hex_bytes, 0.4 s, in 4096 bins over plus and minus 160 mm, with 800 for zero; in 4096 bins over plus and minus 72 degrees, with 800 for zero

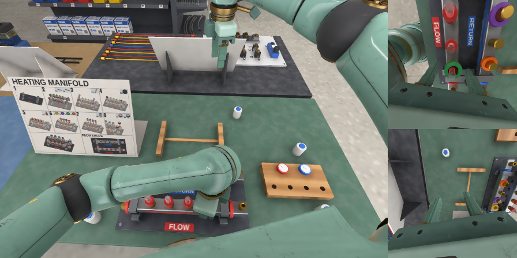R 77 311 526, 0 100 1, 21 1 -98, 53. L 36 504 136, -1 100 0, 30 1 95, 63. Base. Camera 631, 0 79 61, 100 0 0

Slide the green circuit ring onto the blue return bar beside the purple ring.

8008008008008008008508038007F8804800800B87800800800
